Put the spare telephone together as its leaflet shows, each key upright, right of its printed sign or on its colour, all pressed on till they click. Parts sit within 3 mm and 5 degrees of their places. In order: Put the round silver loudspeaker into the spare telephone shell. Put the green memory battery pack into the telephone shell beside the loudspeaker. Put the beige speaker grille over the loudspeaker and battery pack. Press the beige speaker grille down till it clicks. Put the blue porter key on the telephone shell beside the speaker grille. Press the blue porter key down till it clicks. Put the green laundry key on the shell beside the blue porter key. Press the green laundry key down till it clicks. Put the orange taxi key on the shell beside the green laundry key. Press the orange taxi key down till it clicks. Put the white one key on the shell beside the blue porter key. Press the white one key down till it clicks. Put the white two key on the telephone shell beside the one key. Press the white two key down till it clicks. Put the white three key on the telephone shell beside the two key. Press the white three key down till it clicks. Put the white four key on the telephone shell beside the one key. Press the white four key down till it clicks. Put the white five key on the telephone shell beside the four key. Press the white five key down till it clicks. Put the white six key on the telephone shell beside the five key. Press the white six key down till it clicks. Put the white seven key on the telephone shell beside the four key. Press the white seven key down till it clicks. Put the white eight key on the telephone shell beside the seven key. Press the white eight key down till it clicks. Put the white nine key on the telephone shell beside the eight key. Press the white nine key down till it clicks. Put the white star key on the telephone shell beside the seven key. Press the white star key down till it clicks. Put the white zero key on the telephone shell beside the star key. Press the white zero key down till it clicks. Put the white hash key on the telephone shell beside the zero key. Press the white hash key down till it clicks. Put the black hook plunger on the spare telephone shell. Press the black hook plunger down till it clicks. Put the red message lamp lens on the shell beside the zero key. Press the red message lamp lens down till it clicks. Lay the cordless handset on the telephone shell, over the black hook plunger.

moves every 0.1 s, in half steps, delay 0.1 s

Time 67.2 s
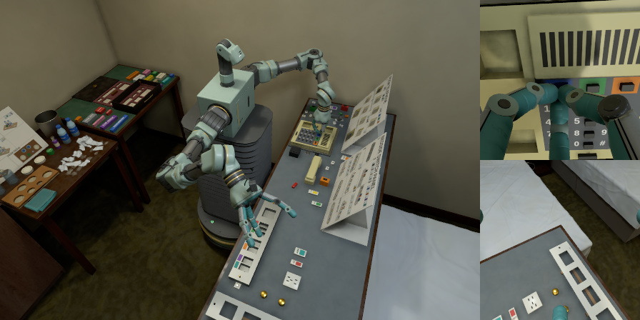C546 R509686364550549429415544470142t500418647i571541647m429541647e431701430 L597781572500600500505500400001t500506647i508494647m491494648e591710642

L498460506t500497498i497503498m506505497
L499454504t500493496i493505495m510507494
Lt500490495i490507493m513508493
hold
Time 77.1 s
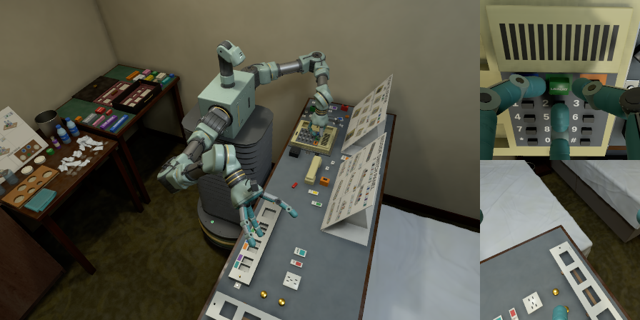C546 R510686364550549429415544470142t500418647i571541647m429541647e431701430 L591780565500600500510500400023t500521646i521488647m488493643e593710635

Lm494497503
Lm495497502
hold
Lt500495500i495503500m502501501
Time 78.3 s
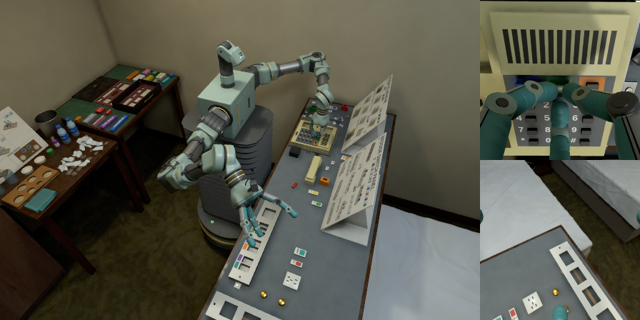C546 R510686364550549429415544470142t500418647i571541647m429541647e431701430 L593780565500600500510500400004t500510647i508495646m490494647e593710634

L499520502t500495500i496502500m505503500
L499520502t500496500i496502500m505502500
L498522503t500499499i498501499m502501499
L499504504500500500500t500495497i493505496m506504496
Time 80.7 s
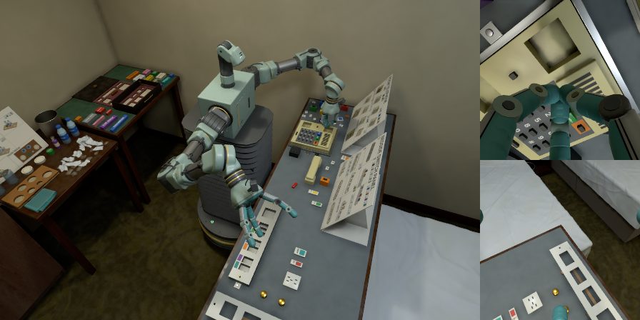C546 R510686364550549429415544470142t500418647i571541647m429541647e431701430 L607772578498600500590502457000t500507647i506496647m493496647e590711646

L543498545504408501500t500496498
L543498543504408501500
L542498544502410501500
L543498545503410502500t500496498
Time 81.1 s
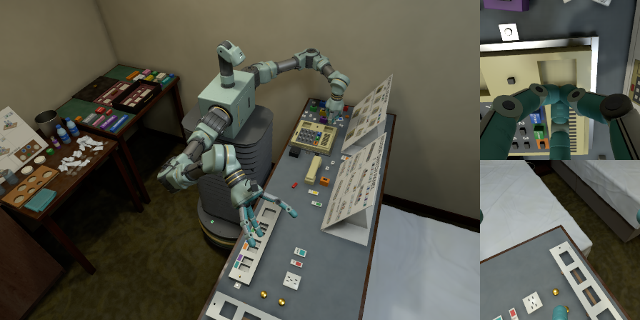C546 R510686364550549429415544470142t500418647i571541647m429541647e431701430 L615772586497600500599503515000t500507647i506496647m493496647e588713650

L543498545504410501500
L543498545504408501500
L542498544504408501500
L542498544504408501500
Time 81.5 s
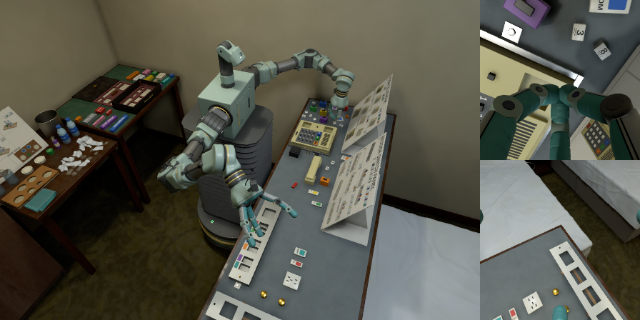C546 R510686364550549429415544470142t500418647i571541647m429541647e431701430 L621772592496600501582503557000t500507647i506496647m493496647e588714652

L542498544504410501500
L542498544504410501500
L545498544506410499500i495502497
L542500544506408502500
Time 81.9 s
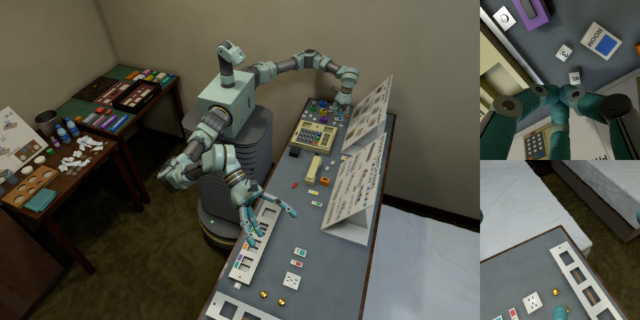C546 R510686364550549429415544470142t500418647i571541647m429541647e431701430 L629772600494600500537502593000t500507647i506496647m493496647e587716653

L542500544507408500500
L542500544507408500500
L542500544506410499500
L545500544506410499500
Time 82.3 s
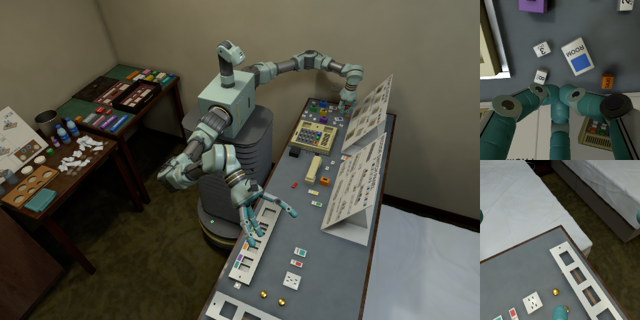C546 R510686364550549429415544470142t500418647i571541647m429541647e431701430 L636772606493600501492498600000t500507647i506496647m493496647e587717653

L542504544506410499500
L542508544507408500500
L540512543507408500500
L538516539507408500500
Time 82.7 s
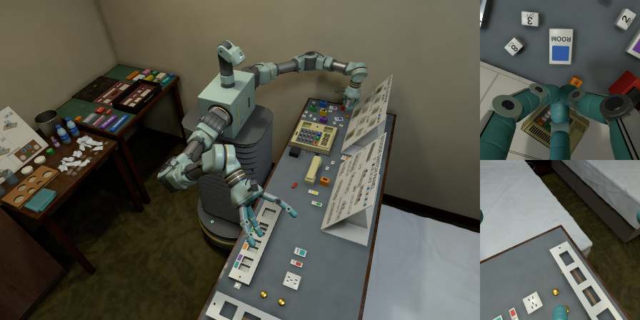C546 R510686364550549429415544470142t500418647i571541647m429541647e431701430 L643774613493600501444495582000t500507647i506496647m493496647e588718651

L532526534507410500500
L522528524507426500500
L511520516504452501500
hold
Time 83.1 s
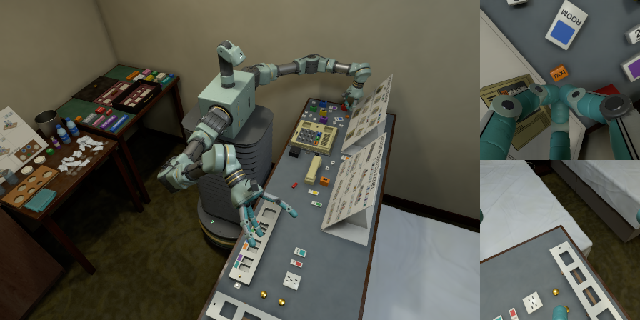C546 R510686364550549429415544470142t500418647i571541647m429541647e431701430 L648778618491600501411492545000t500507647i506496647m493496647e589721647

hold
hold
hold
L504522498
L508546496
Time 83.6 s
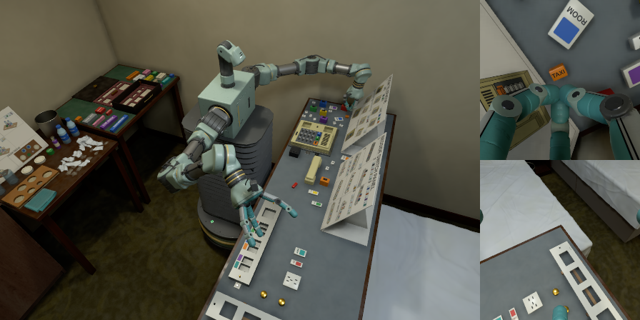C546 R510686364550549429415544470142t500418647i571541647m429541647e431701430 L648779618491600501409492542000t500507647i506496647m493496647e589722647

L508556496
L504548498
L500530500
L496516502
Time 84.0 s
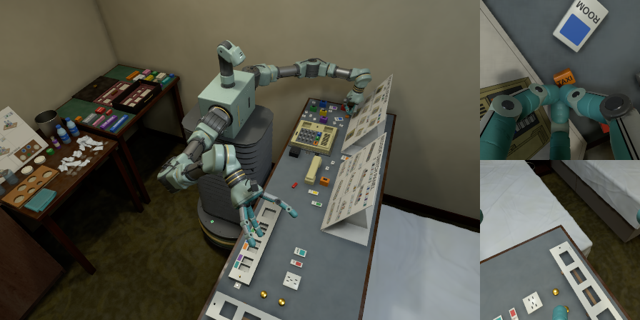C546 R510686364550549429415544470142t500418647i571541647m429541647e431701430 L650786617491600501410491542000t500507647i506496647m493496647e590726644

L482506504
L468502506
L457502507
L454500508
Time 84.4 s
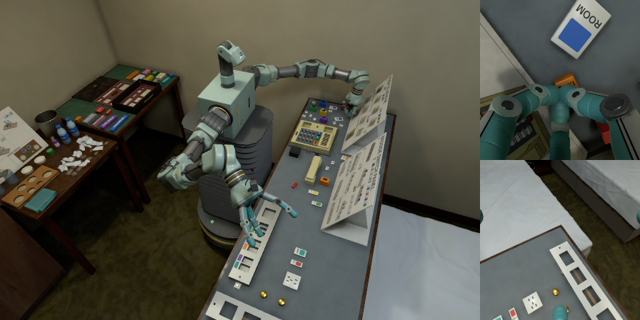C546 R510686364550549429415544470142t500418647i571541647m429541647e431701430 L647788617491600501410492542000t500507647i506496647m493496647e588727649

L465498506500500500500
L479492504
L490482503
L496472502
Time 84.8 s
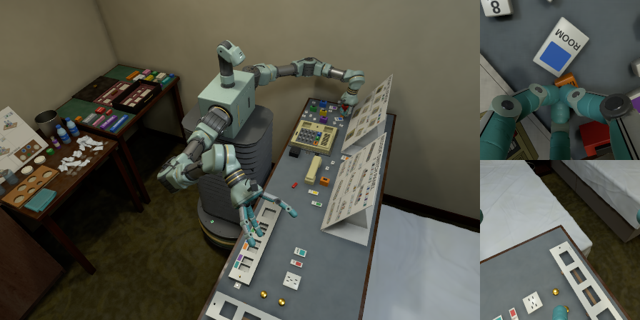C546 R510686364550549429415544470142t500418647i571541647m429541647e431701430 L642788618492600501410492542000t500507647i506496647m493496647e586728653

L499474502
L499484502
hold
hold
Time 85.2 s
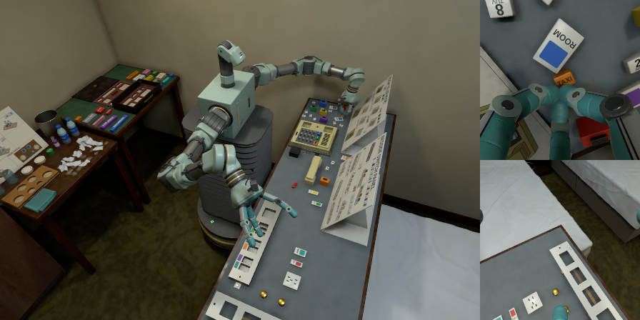C546 R510686364550549429415544470142t500418647i571541647m429541647e431701430 L642785618491600501410492542000t500507647i506496647m493496647e586726654

hold
L499476502498512499500t500499498i497501498m503501498
L497458500498528499500t500507499i505497499m496497499
L499456502496550499500t500515500i513492500m488493500
L496470502494570501500t500517501i515491501m486492501
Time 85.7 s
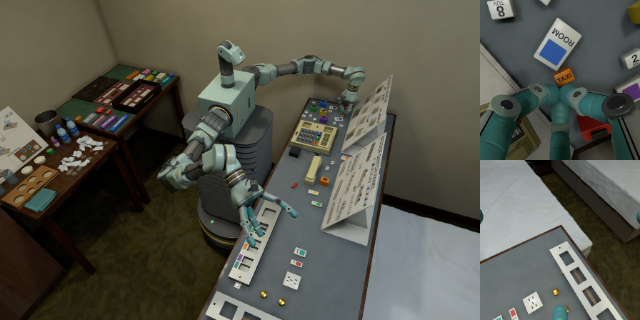C546 R510686364550549429415544470142t500418647i571541647m429541647e431701430 L642782618492600501412492547001t500509646i507495646m492496646e586724654

L498482503493582500500t500511501m489494501
L499488502493588500500i506497500
L499488502493588500500
L499488502493590500500
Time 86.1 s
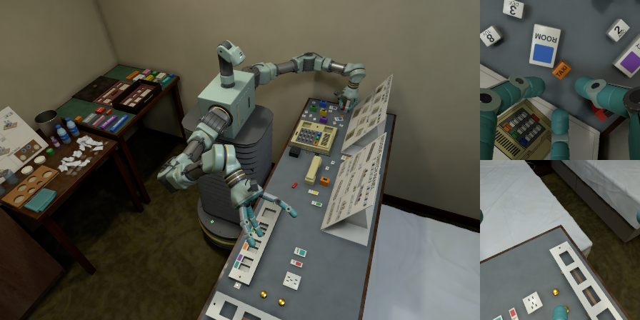C546 R510686364550549429415544470142t500418647i571541647m429541647e431701430 L642778618493600501444495583033t500525647i521487647m479488647e586720655

L498490503493590500500
L499490502493590500500t500499500i500501500
L497490500493590500500
L499488502494590498500
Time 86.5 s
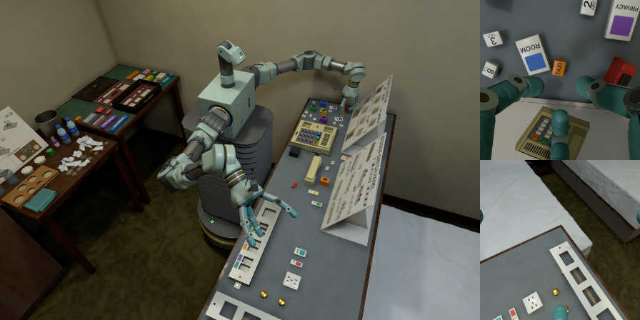C546 R510686364550549429415544470142t500418647i571541647m429541647e431701430 L642777618493600501492499600033t500524647i521487646m479488647e586718655

L498488503496588499500
L498490503496588499500
L498490503496590499500
L497490500493590500500
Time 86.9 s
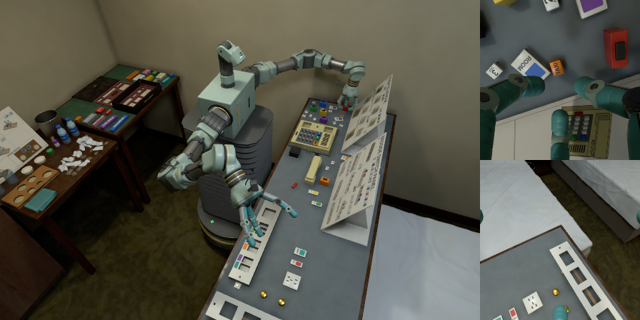C546 R510686364550549429415544470142t500418647i571541647m429541647e431701430 L642775618494600501535501594032t500524647i521488646m479488647e586716656

L497490500494590501500
L498490503494590501500
L498490503496590499500
L498490503494590498500
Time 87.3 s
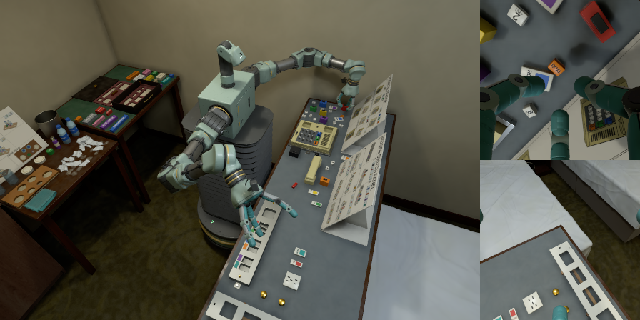C546 R510686364550549429415544470142t500418647i571541647m429541647e431701430 L642774618494600501577504564032t500524647i521488646m479488647e586714656

L498490503494588498500
L495492504496588499500
L496494505496588499500
L498494503496590499500
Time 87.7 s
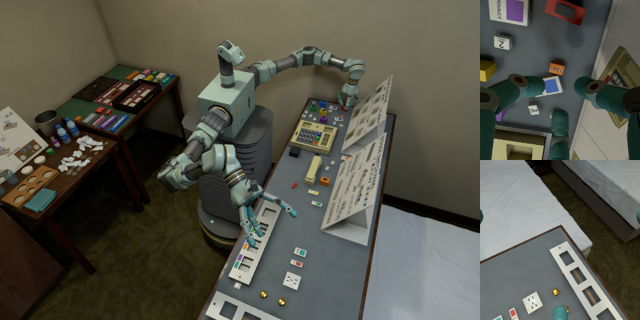C546 R510686364550549429415544470142t500418647i571541647m429541647e431701430 L642773619495600501598504519032t500524647i521488646m479488647e585712657

L498496503496590499500
L496498502496590499500
L496500505496590499500
L496502505496590499500
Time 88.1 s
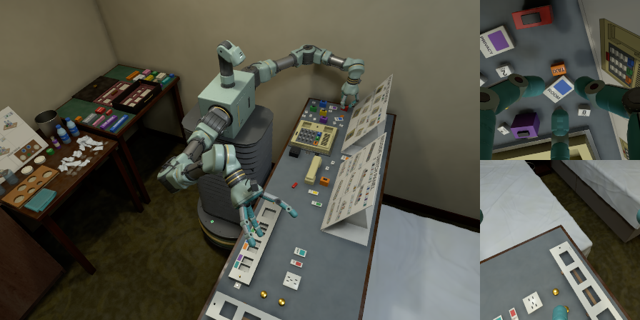C546 R510686364550549429415544470142t500418647i571541647m429541647e431701430 L641772619496600500593504462032t500524647i521488646m479488647e585711658

L496504505496590499500
L498504503498590499500
L498504503498590499500
L496504502498590499500
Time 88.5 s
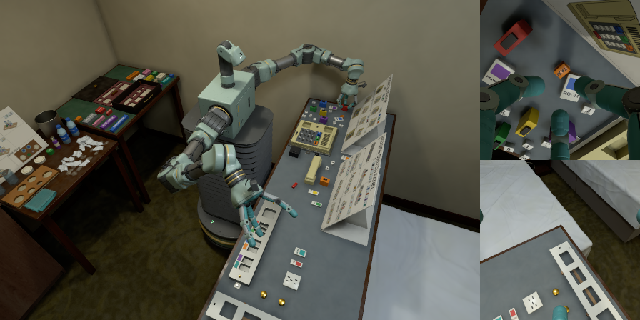C546 R510686364550549429415544470142t500418647i571541647m429541647e431701430 L641773619497600500567502426032t500524647i521488646m479488647e584710658

L496506502496590499500
L498506503496590499500
L498506503497588498500
L499506502498588499500
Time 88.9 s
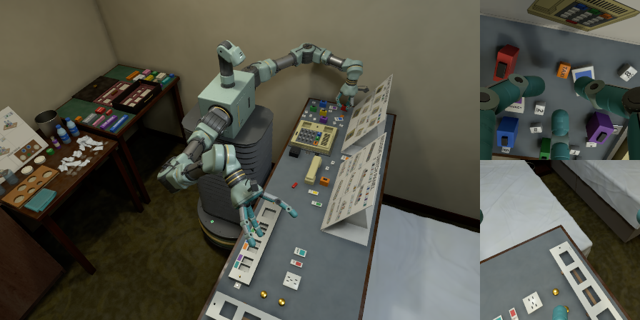C546 R510686364550549429415544470142t500418647i571541647m429541647e431701430 L641774620497600500522501402032t500524647i521488646m479488647e584710659

L499506502498590499500
L499506502498590499500
L499506502498590499500
L496506502498590499500
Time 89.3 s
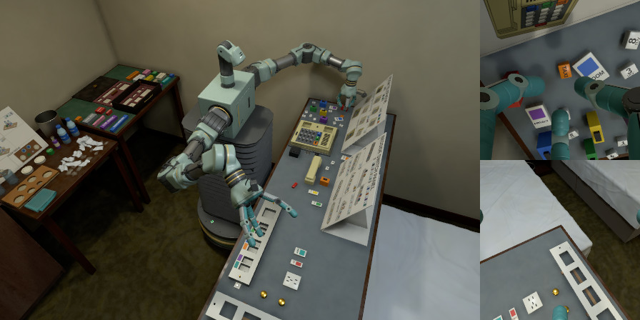C546 R510686364550549429415544470142t500418647i571541647m429541647e431701430 L641776620498600500472500404032t500524647i521488646m479488647e584709659

L496506502498590499500
L498506503498590499500
L499506502498590499500
L499506502498588499500
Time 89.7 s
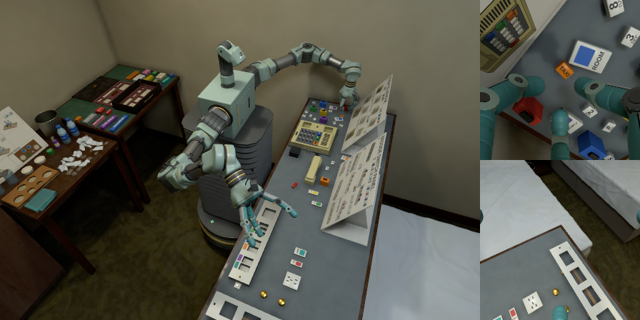C546 R510686364550549429415544470142t500418647i571541647m429541647e431701430 L641777620499600500424500435032t500524647i521488646m479488647e583709659

L499508502500590500500
L499510502500586500500
L497522500500574500500
L499534502498556499500
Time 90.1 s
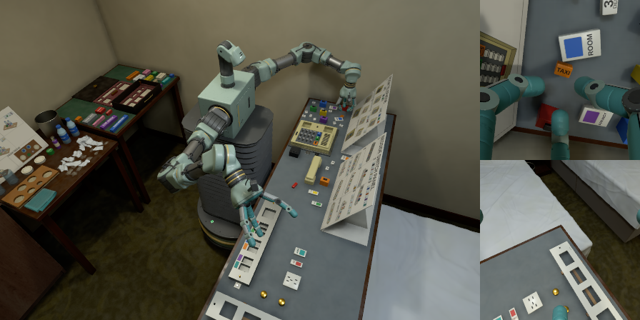C546 R510686364550549429415544470142t500418647i571541647m429541647e431701430 L641779620500600500402500479032t500524647i521488646m479488647e584709659

L496532502500534500500
hold
L499504502500506500500
hold
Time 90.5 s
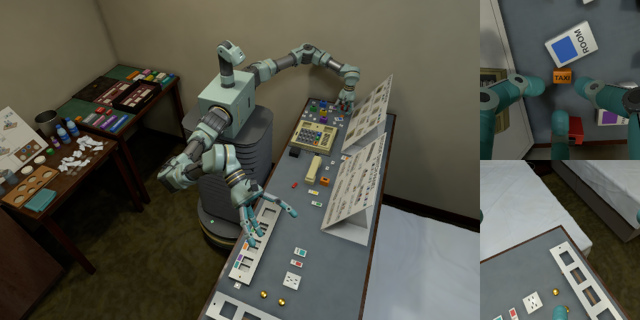C546 R510686364550549429415544470142t500418647i571541647m429541647e431701430 L641784620500600500400500499032t500524647i521488646m479488647e584711659

hold
hold
L496516502
L495532504
L495540504
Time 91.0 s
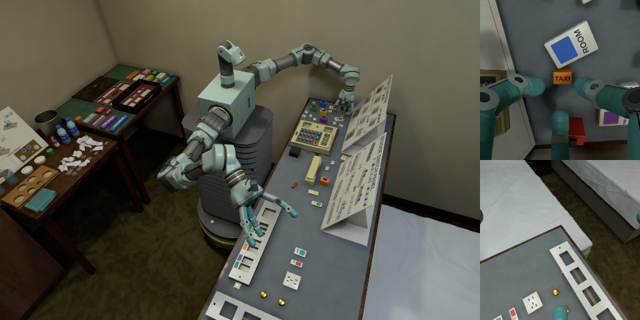C546 R510686364550549429415544470142t500418647i571541647m429541647e431701430 L641784620500600500400500499032t500524647i521488646m479488647e584711659

L496532502
L498522503
L499512502
L499506502
